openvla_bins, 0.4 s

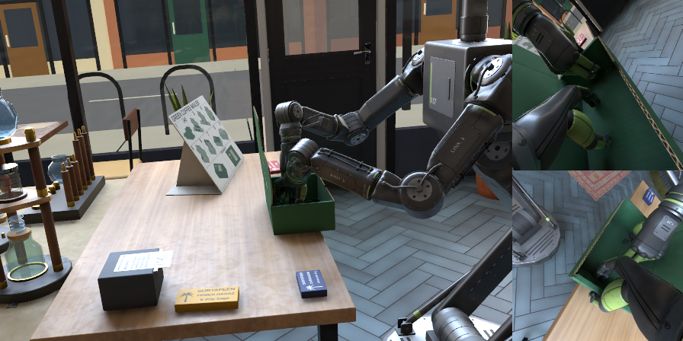R 128 46 1531, 4 79 61, 8 61 -79, 26, tips 16 33 123, 24 74 125, 6 75 125, -10 41 64, -21 39 58. L 103 118 1403, -7 96 29, 17 29 -94, 67, tips 15 -6 124, 24 -88 125, 7 -89 125, -10 -40 65, -21 -40 58. Base. Camera 1329, -7 -95 -29

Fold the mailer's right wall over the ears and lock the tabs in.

130 133 132 143 126 128 33 128 130 127 128 128 128 128 129 128 128 128 127 128 128 127 128 130 128 128 128 128 182 128 128 128 128 128 128 128 128 128 128 128 128 128 128 128 128 128 128
